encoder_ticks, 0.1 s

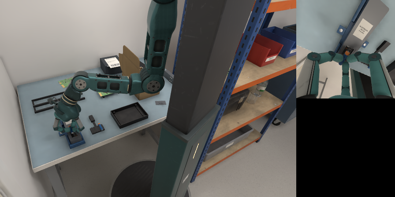R joints -51 -5 104 16 -62 156, 268 275 876, 0 0 -100, -30 -95 0, 11, tips 0 -16 137, 11 6 136, -11 7 136. Torso joints 812. Base. Camera -324 528 1555, 48 -61 -64, -75 -66 7
1467,1987,3229,2228,1348,3818,11,0,-16,137,11,6,136,-11,7,136,812,0,0,2048

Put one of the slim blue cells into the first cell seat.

1468,1986,3225,2230,1353,3816,0,0,-12,135,7,5,134,-9,5,134,812,0,0,2048
